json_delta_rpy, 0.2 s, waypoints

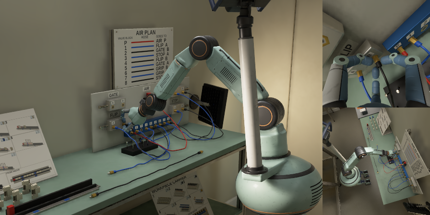R 688 89 117, 82 -2 -57, -55 -23 -80, 21, tips 0 -17 130, 17 10 132, -18 9 133. Base. Camera -790 1548 659, 63 -74 -21, -76 -65 1

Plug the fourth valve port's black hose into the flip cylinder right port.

{"arm": {"position": {"x": 0.9, "y": -0.3, "z": 0.3}, "grip": 0.17, "thumb": {"thumb_x": 0.0, "thumb_y": -4.3, "thumb_z": 3.4}, "index": {"index_x": 0.3, "index_y": 0.6, "index_z": 0.0}, "middle": {"middle_x": 1.0, "middle_y": 1.0, "middle_z": 0.0}}, "base": {"forward": 0.4, "left": -0.1, "turn_left": 0.0}}
